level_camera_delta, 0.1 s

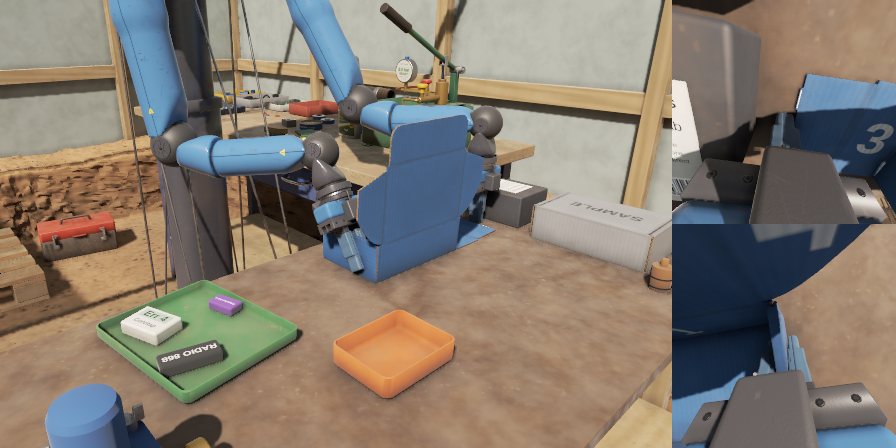R 45 414 874, 34 84 -41, -76 0 -65, 13. L 331 428 1151, 0 100 0, -77 0 -64, 0. Base. Camera 440, 0 36 93, 100 0 0

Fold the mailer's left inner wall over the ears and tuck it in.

R501508499499500499490 L496503496500500500503 B500500500
